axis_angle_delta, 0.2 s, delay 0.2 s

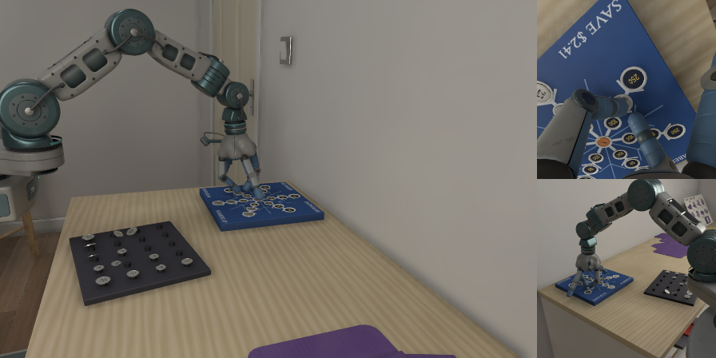R 689 -37 37, 10 1 -99, 99 8 10, 8, tips 0 -10 154, 124 0 138, 0 16 157, -124 0 138. Base. Camera 321 -1077 403, 38 88 -29, 92 -39 3

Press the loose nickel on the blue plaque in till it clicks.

position: -0.3 -0.6 1.4; rotation: 0.18 0.98 0.08 0.3; gripper: 2.0; thumb: 0.0 -1.3 0.7; index: 0.0 0.0 0.0; middle: 0.0 0.0 0.0; ring: 0.0 0.0 0.0
base: 0.0 0.0 0.0
